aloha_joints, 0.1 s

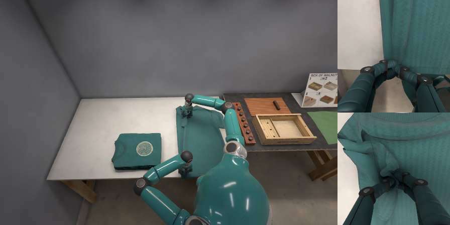R joints 79 86 -61 75 -86 79 -26, 542 -506 28, 4 -1 -100, -81 -58 -3, 0, tips 0 -5 146, 12 7 148, -12 10 145. L joints 106 23 -77 117 -98 89 -28, 296 -70 26, 0 0 -100, -81 -58 1, 0, tips 0 9 144, 12 -1 144, -12 -4 146. Torso joints 403. Base. Camera 117 369 1201, 37 -53 -76, -82 -57 -1
[1.854, 0.405, -1.347, 2.035, -1.703, 1.561, -0.496, 0.00, 0.000, 0.009, 0.144, 0.012, -0.001, 0.144, -0.012, -0.004, 0.146, 1.379, 1.494, -1.067, 1.311, -1.505, 1.375, -0.461, 0.00, 0.000, -0.005, 0.146, 0.012, 0.007, 0.148, -0.012, 0.010, 0.145, 0.403, 0.000, 0.000, 0.000]

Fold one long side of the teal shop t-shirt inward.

[1.847, 0.403, -1.344, 2.033, -1.700, 1.553, -0.498, 0.00, 0.000, 0.014, 0.143, 0.012, -0.014, 0.145, -0.012, -0.014, 0.145, 1.381, 1.492, -1.071, 1.301, -1.503, 1.391, -0.469, 0.00, 0.000, -0.013, 0.143, 0.012, 0.014, 0.145, -0.012, 0.016, 0.145, 0.403, 0.000, 0.000, 0.000]
